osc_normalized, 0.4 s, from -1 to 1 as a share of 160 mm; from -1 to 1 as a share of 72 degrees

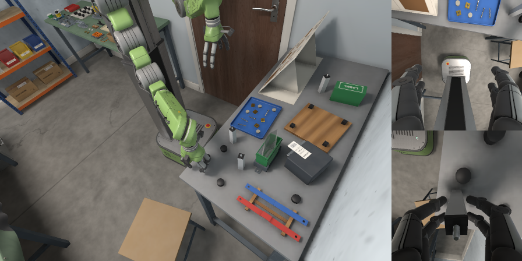R 511 -441 40, 0 0 -100, 99 11 0, 36, tips 18 -26 146, 18 26 146, -18 26 146, -18 -26 146. L 389 -1 259, 0 0 -100, 0 -100 0, 126, tips 18 74 147, 18 -74 147, -18 -74 147, -18 74 147. Base. Camera 847 -723 817, -44 44 -78, 83 52 -18

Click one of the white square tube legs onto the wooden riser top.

[0.003, 0.002, -0.087, 0.000, 0.000, 0.000, 0.43, 0.000, 0.000, 0.000, 0.000, 0.000, 0.000, 0.000, 0.000, 0.000, 0.000, 0.000, 0.000, 0.000, 0.000, 0.000, 0.000, 0.000, 0.000, -1.00, 0.000, 0.000, 0.000, 0.000, 0.000, 0.000, 0.000, 0.000, 0.000, 0.000, 0.000, 0.000, 0.000, 0.000, 0.000]
